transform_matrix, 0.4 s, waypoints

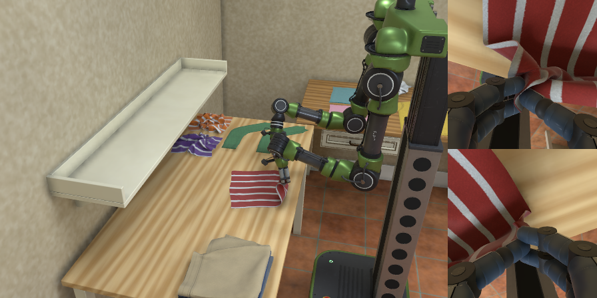R 450 -110 105, -19 -6 -98, -24 -96 11, 0, tips 0 -1 141, 12 4 143, -12 3 143. L 396 88 104, -19 -6 -98, 26 -96 0, 0, tips 0 5 142, 12 -6 144, -12 -5 144. Base. Camera 201 1634 1182, 25 -82 -51, -96 -28 -2
right matrix: 0.951 -0.245 -0.190 0.450 -0.260 -0.964 -0.061 -0.110 -0.168 0.108 -0.980 0.105; gripper: 0.000; thumb: 0.000 -0.001 0.141; index: 0.012 0.004 0.143; middle: -0.012 0.003 0.143
left matrix: 0.945 0.264 -0.193 0.396 0.258 -0.964 -0.057 0.088 -0.201 0.004 -0.980 0.104; gripper: 0.000; thumb: 0.000 0.005 0.142; index: 0.012 -0.006 0.144; middle: -0.012 -0.005 0.144
base: 0.000 0.000 0.000

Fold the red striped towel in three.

right matrix: 0.931 -0.231 -0.284 0.476 -0.265 -0.960 -0.088 -0.103 -0.253 0.157 -0.955 0.083; thumb: 0.000 0.012 0.133; index: 0.012 -0.008 0.138; middle: -0.012 -0.007 0.138
left matrix: 0.921 0.265 -0.286 0.423 0.252 -0.964 -0.084 0.096 -0.298 0.005 -0.954 0.083; thumb: 0.000 -0.011 0.133; index: 0.012 0.008 0.138; middle: -0.012 0.008 0.138
